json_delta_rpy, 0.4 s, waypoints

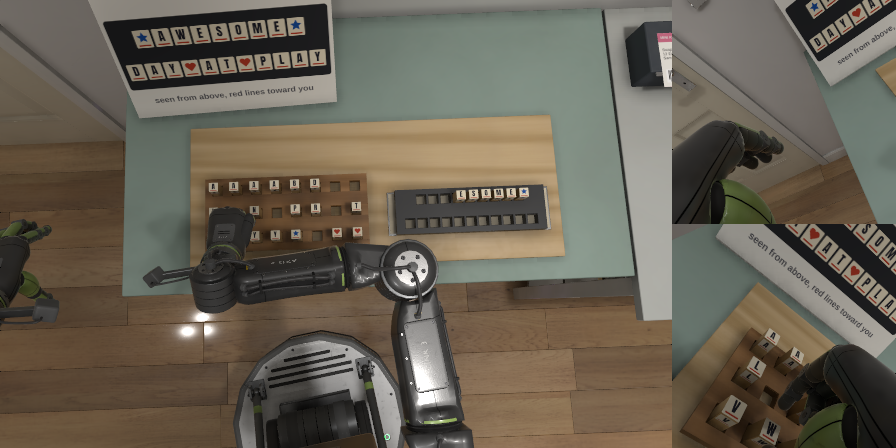R 499 49 77, 0 0 -100, 99 -17 0, 19, tips 15 23 124, 15 71 125, 6 44 74, -10 41 66, -22 39 59. L 481 314 244, 0 0 -100, -100 0 0, 96, tips 15 12 123, 21 -106 124, 4 -106 125, -13 -107 122, -28 -104 102. Base. Camera 329 -125 1060, 15 -3 -99, -20 -98 -1

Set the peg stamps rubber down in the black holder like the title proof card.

{"right": {"position": {"x": 0.4, "y": -2.0, "z": -0.8}, "rotation": {"roll": 0.1, "pitch": 0.0, "yaw": 0.0}, "thumb": {"thumb_x": -0.1, "thumb_y": -0.5, "thumb_z": 0.0}, "index": {"index_x": -0.3, "index_y": -0.2, "index_z": 0.0}, "middle": {"middle_x": -0.1, "middle_y": 0.2, "middle_z": 0.3}, "ring": {"ring_x": 0.0, "ring_y": 0.0, "ring_z": 0.2}, "little": {"little_x": 0.5, "little_y": 0.1, "little_z": 0.1}}, "left": {"position": {"x": 0.3, "y": -0.2, "z": -0.4}, "rotation": {"roll": 0.1, "pitch": 0.0, "yaw": 0.0}}}
